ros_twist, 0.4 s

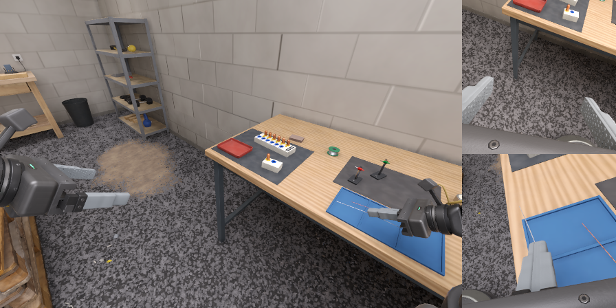R 324 -573 892, 77 25 -58, 31 -95 0, 0. L 472 95 1102, 45 -62 -64, -82 -57 -2, 110. Base. Camera 133 -33 1345, 78 -31 -54, -37 -93 0

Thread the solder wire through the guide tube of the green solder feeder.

right_twist: {linear: {x: 0.004, y: -0.071, z: 0.039}, angular: {x: -0.03, y: 0.04, z: -0.14}}
right_gripper: {position: 0.000}
left_twist: {linear: {x: 0.000, y: 0.000, z: 0.000}, angular: {x: 0.00, y: 0.00, z: 0.00}}
left_gripper: {position: 0.110}
cmd_vel: {linear: {x: 0.000, y: 0.000}, angular: {z: 0.000}}
